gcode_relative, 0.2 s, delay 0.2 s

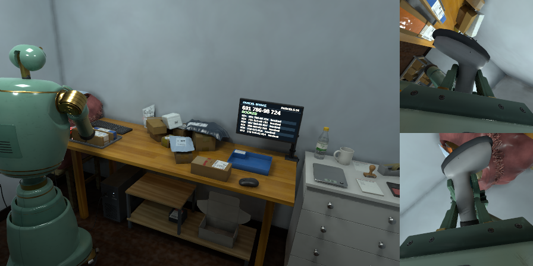R 525 125 326, 72 64 -26, -45 15 -88, 36. L 563 111 302, -2 -99 -17, 46 -16 87, 39. Base. Camera -1092 -1000 786, 93 9 -37, 12 -99 6

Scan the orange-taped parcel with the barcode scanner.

T1 G91 G1 X-0.2 Y-0.4 Z0.5 A-0.1 B-0.2 C-0.3 S58.0
T2 G91 G1 X0.0 Y0.0 Z0.0 A0.0 B0.0 C0.0 S28.7
